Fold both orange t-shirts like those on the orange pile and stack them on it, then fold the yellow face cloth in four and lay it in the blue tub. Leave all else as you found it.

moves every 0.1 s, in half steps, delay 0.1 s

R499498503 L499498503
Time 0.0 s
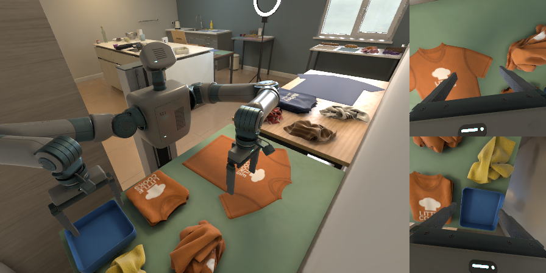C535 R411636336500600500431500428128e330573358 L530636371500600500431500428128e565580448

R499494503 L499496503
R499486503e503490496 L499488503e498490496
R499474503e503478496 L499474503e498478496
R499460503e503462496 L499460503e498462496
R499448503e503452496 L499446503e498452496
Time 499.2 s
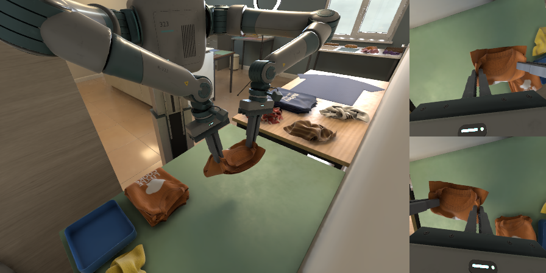C535 R508610373524597500417521447006e428500343 L538611393490597478417480448007e609519458

R423492490500492500500 L419490499498492501500
R427492492500492500500e414510497 L422492500498492501500
R427492492500494500500e408522498 L422492500498492501500e458510441
R427494492500494500500 L422492500500494500500e453508439
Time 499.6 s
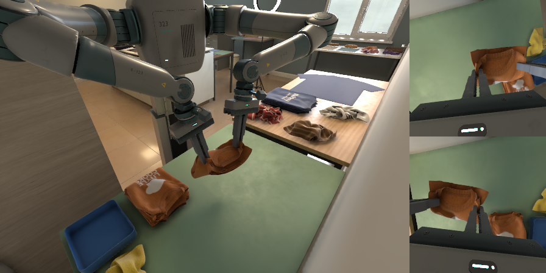C535 R496609371525597501420521444006e414501342 L526609392491597477420479444007e603521449

R425496493500494500500 L419492499500494500500e450504438
R424498491500492500500 L421494498500494500500
R427498492500492500500e413514512 L420498501500492500500
R429496491499492503500e409524514 L422498500501492502500
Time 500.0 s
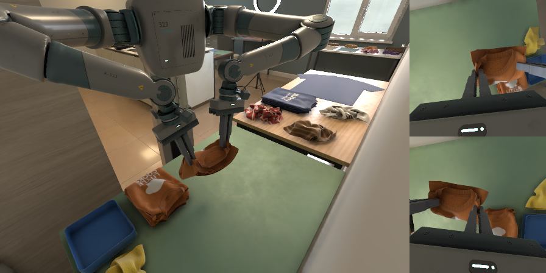C535 R485609370525597502422521441006e399503343 L513609391492597477422479441007e595522439

R429498491499492503500e416522517 L422500500501492502500
R429500491501492502500e415514520 L421500498501492502500
R428502489501490502500e417514523 L421500498501492502500
R430502489501490502500e414524527 L421500498501492502500
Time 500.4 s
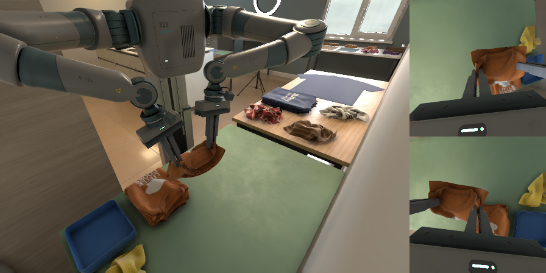C535 R473609368525597503425521437006e385506346 L501609391493597477425480437007e586524430

R430502489502490504500 L422502500501492502500
R431502490502492504500 L422502500501492502500
R431502490501492502500 L423504501501492502500
R431504495501490502500 L424504503501492502500
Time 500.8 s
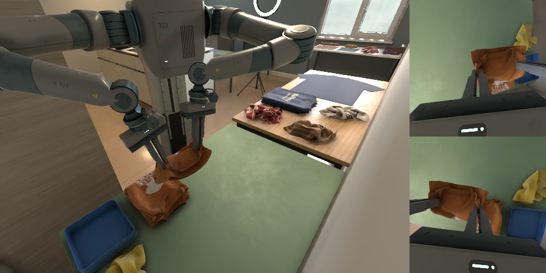C535 R462609366523597505428521434006e371509350 L488609390493597477428480434007e576527423

R432504496501490502500e425520539 L425504505501492502500e432516464
R432504501501490502500 L424504508501492502500
R429504505502494504500 L423504510499494503500
R427506508502496504500 L423506513502496504500
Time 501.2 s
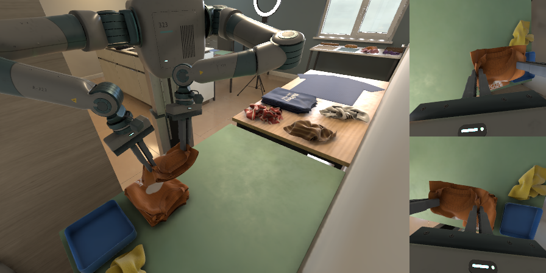C535 R451610365523597507432521430006e359511356 L476610390493597478431480430007e565530417

R425506514502498504500 L423506517
R424508519502498504500 L424506519502500504500
R424510524502498504500 L424508524502500504500
R427512529502498504500 L428512526e438518482
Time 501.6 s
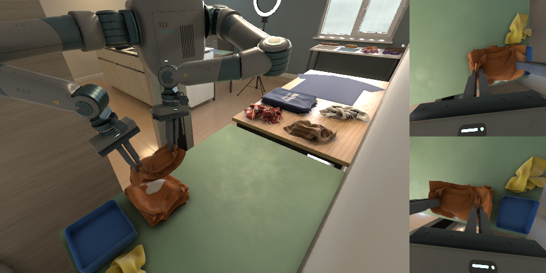C535 R439612366521597509432521429006e348513363 L464612392492597479432479429007e554534412

R433518532 L435518531502500504500
R441524535502500504500 L443524534
R454530532 L454530532
R465530528501500502500 L465530528
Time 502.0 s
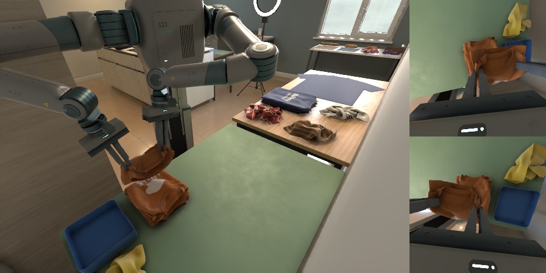C535 R428615371520598510432521429006e338515372 L453615397491598480433479429007e544537410

R481520520 L480522518
R491510512
hold
hold
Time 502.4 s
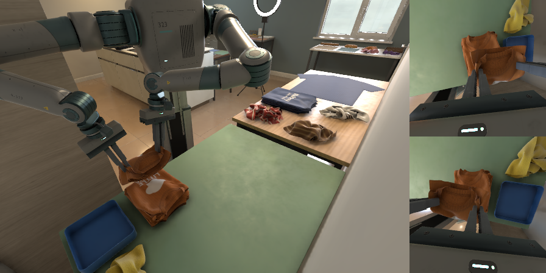C535 R425619374519598510432521429006e336517375 L449619399491598480433479429007e540541410

R501498502
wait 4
R498504505 L498504505
R497510506 L498510508
R493520508 L496520509
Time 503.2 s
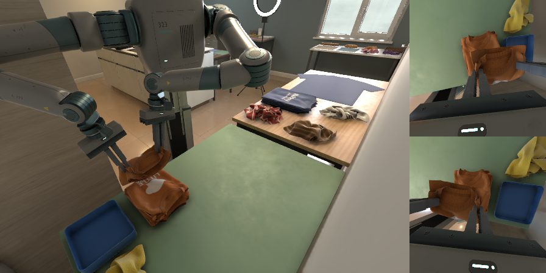C535 R425619374519598510432521429006e335517375 L449619399490598480433479429007e540542410

R493526508 L494526510
R493530508e500514500 L496530509
R495532507e502518499 L496532509
R498532505 L499532507
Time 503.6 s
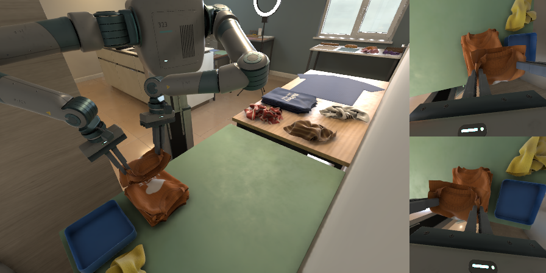C535 R423623374519598510432521429006e336518374 L448623401490598480433479429007e539545411

R500532504499500498500 L500532504499500498500e497532511
R504530500 L504532500e502540515
R509528495 L509530495e505544518
R515526490499500498500 L515528490499500498500e510534515
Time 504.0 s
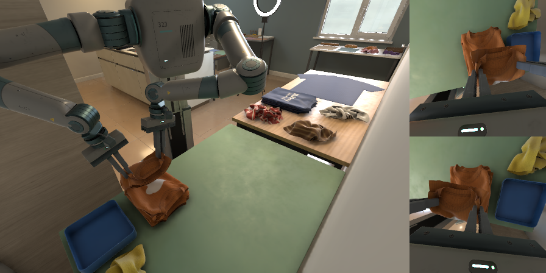C535 R424629374520597510433521429006e337520374 L448629401491598480432479429007e538549412

R517526486497500499500 L518524488497500499500
R521524484 L521524484
R521524484497500499500 L521524484
R522522486 L522524486499500498500
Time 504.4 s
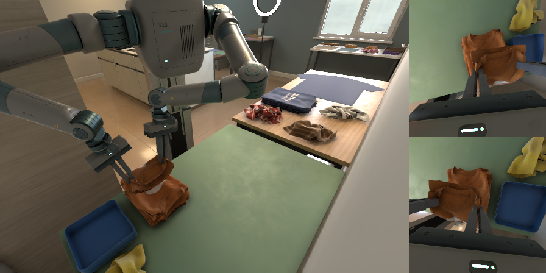C535 R426633372520597509433521429006e340522371 L451633398492597479432479429007e540554414

R520522487 L522522486
R522520486 L522520486
R522520486 L524520485
R522520486 L524520485
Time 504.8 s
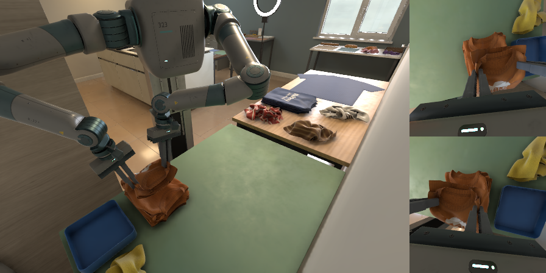C535 R429637369521597509433521429006e344524367 L454637395492597479432480430007e542555415

R522520486 L522522486
R522520486 L522522486
R522520486500500500500 L520522487501500502500e515502506
R521522484 L522520486
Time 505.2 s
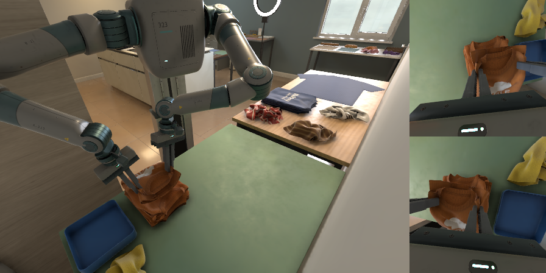C535 R433641366521597509433521429006e349526364 L458641393492597479432480430007e545556417

R521522484501500502500 L522520486
R522522486 L522522486501500502500
R520522487 L520524487
R521522488501500502500 L520524487501500502500
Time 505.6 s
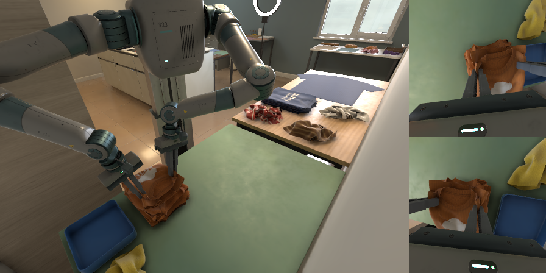C535 R436644364520597510433521429006e354528360 L461644390491598480432479429007e548557418

R520522487502498504500 L520524487502500504500
R521524488502498504500 L520524487502500504500
R519524489503498505500 L521524488503502505500
R518526490505498504500 L519526489503502505500
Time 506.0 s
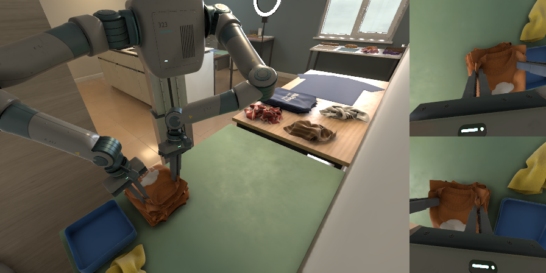C535 R439648361518598511433521429006e359530358 L464649387490598481433479429007e550559420

R516526491505498504500 L518526490505502504500
R512524493505498504500 L513524495505502504500e507504505
R511520496503500505500 L510520497505500504500
R506512499502500504500 L506512499
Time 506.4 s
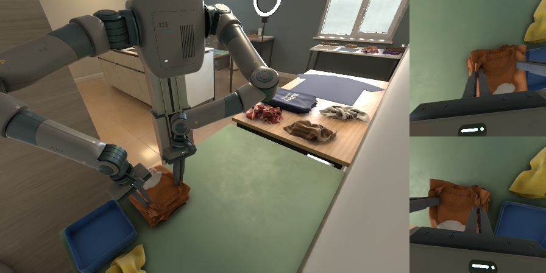C535 R442653360516598514433521429006e365533355 L467653386487598484432479430007e552560421

hold
R501500502
hold
hold
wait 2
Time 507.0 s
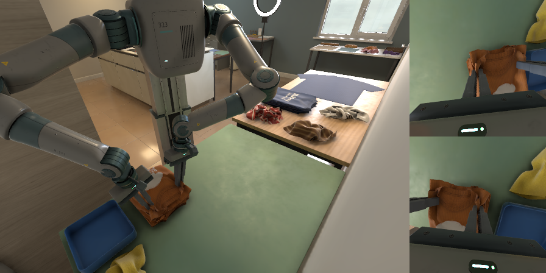C535 R442654359515598515432521429006e367534354 L467654385486598485433479429007e553560422

R504498503
L502500504
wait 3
R499500503
R499502503 L501500502
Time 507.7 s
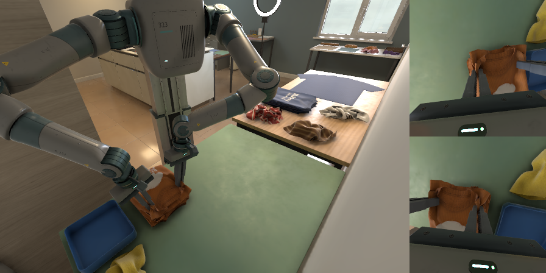C535 R443654359515598515432521429006e368534354 L467654385486598485433479429007e553561422

R497504504 L499504503
R497506504 L499506503501502502500
L499506503
R497504504 L499504503
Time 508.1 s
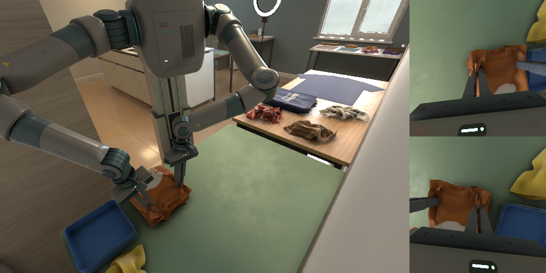C535 R442655359515598515432521429006e368534354 L467655385486598485432479429007e553561422

R500502504 L499502503500500500500
hold
hold
R501498502500498500500
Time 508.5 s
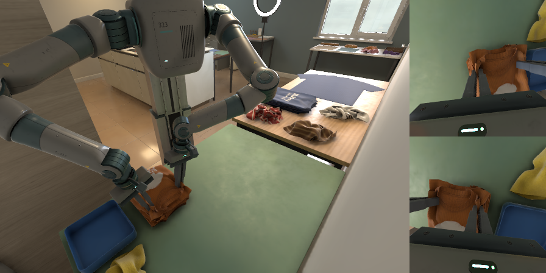C535 R442656359515598515432521429006e368534354 L467656385485598485432479430007e553561422

hold
L501498502
hold
hold
R496496500501500502512 L503496505500500500511
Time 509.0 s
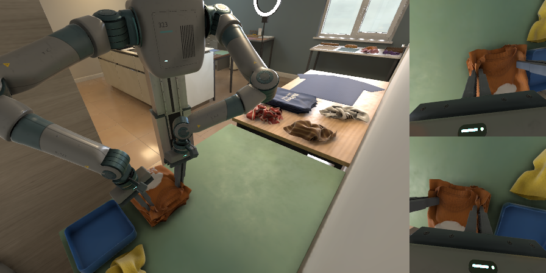C535 R442656359515598515433521429006e368534354 L467656385485598485432479430007e552561422

R494494497501502502537 L508496510500498500537
R488492491 L513492516
R483488486 L518490520
R482486485 L519486522
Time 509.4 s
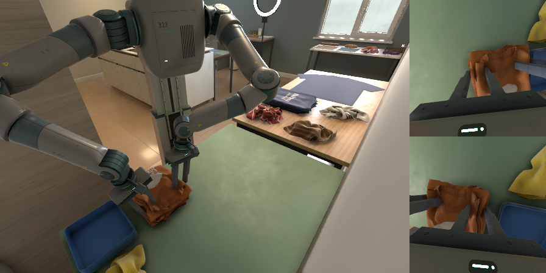C535 R441655358514598516432521429043e367534354 L468655386485598485433479429044e553561422

R482484485e488482502 L519486522
R486482487 L514482517
R490478490498500501503 L512480514
R492474493 L509474511
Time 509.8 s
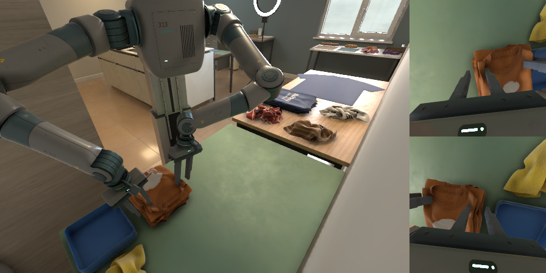C535 R438653355514598516432521430043e365532355 L471653389486598485433479429044e557561424

R495470496 L508470510
R496466497 L506468506e510476492
R499466498 L506466506
R497466499 L506468506
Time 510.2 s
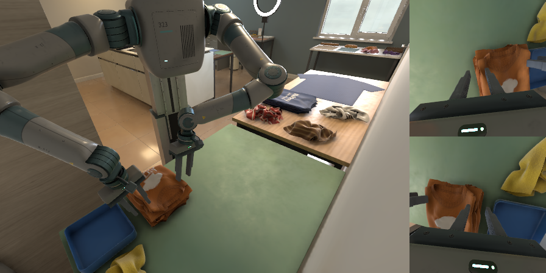C535 R437649354514598515432520429046e363529355 L472648390485598485433479429044e559558424

R498468496 L506468506
R498468496 L506468506
R498468496 L507468505
R498468496 L507468505
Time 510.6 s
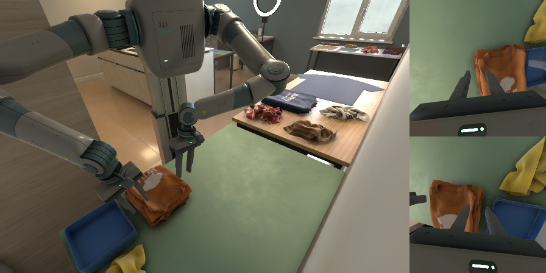C535 R437644353514598515432520429046e361527356 L473644391486598485433479429044e561555423

R500468496 L507468505
R500468496 L507470505
R501468497 L507470505
R500468496 L508470502
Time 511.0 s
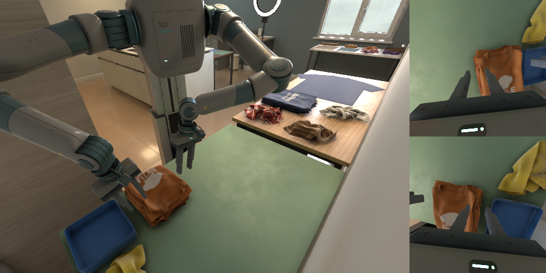C535 R436639352514598515432520429046e359525357 L474639391486598485433479429044e563552422

R502468495 L508468502e508474493
R500472496 L506472503
R501478497 L506476503
R500486500
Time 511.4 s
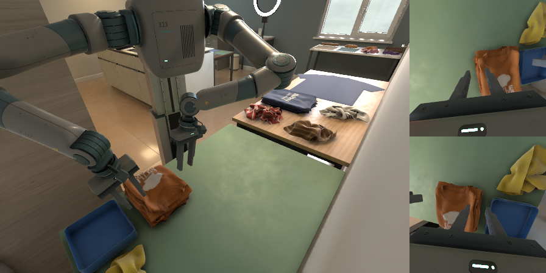C535 R436634351514598515432520429046e357523358 L475634391486598485433479429044e564549422

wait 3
R501496502
hold
Re504498498 Le499502498
Re502502499 L499496503e501504497
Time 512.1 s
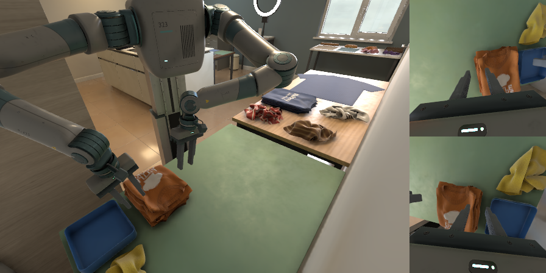C535 R436633351514598515432520429046e357522358 L475633391486598485433479429044e565547422

Re500508500 Le500506496
R500496504e496514502 Le502508495
Re493518504 Le503510494
Re491520505 Le503512494
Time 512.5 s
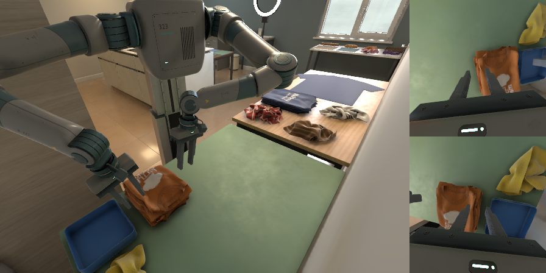C535 R436633351514598515432520429046e356523358 L475633391486598485433479429044e565548421

Re491524505 Le503514494
Re489528506 Le503514494
Re489530506 Le505516493
Re488534507 Le505518493
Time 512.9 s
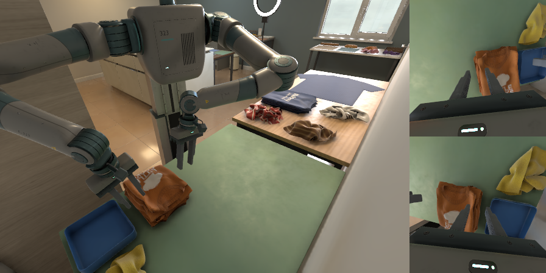C535 R436633351514598515432520429046e354526359 L475633391485598485433479429044e566550420

Re488536507 Le505520493
Re488538507 Le505518493
Re489538506 Le503518494
Re491534505 Le503518494
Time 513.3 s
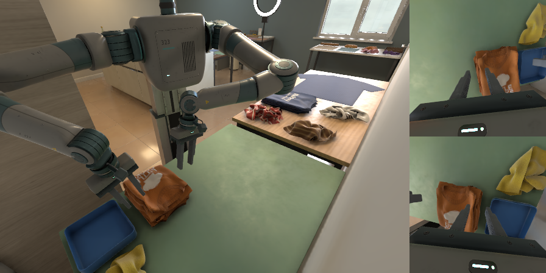C535 R437633351514598515432520429046e352532361 L475633391485598485433479429044e567553419

Re492536507 Le503518494
Re492540507 Le503520494
Re490544508 Le503520494
Re490544508 Le502520495
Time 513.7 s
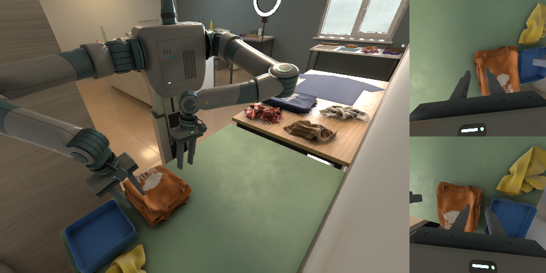C535 R436633351514598515432520429046e350538362 L475633391485598485433479429044e567556418

Re492542507 Le503520496
Re496538505 Le503518496
Re496538505 Le501520497
Re497538504 Le501518497
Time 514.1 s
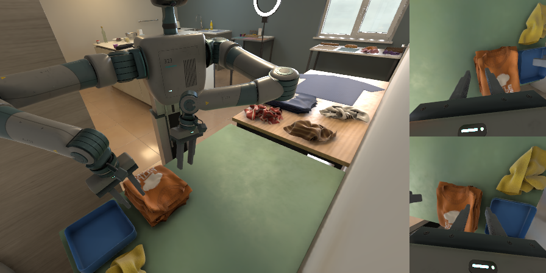C535 R436633351514598515432520429046e348544363 L475633391485598485433479429044e568559417

Re496540505 Le501518497
Re497540504 Le501518497
R501500502e499534503 L502500504e500518500
Re498530501 Le502516499
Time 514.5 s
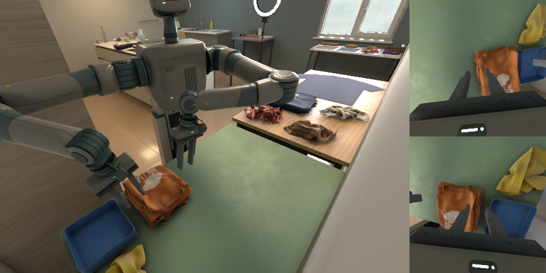C535 R436633351514598515432520429046e347550364 L475633391486598485433479429044e568562417

Re500522500 Le500512500
hold
R500500504e502514499 L499500503e499508498
hold
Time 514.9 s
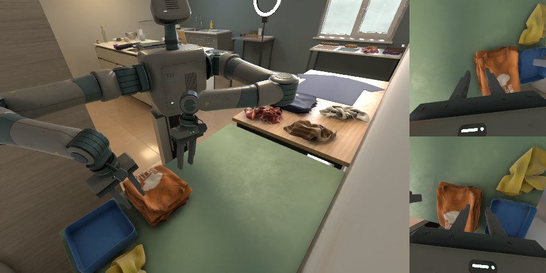C535 R436633351514598515432520429046e347554365 L475633391486598485433479429044e568563417

hold
hold
hold
R502498492498492501493 L511496508497506499500
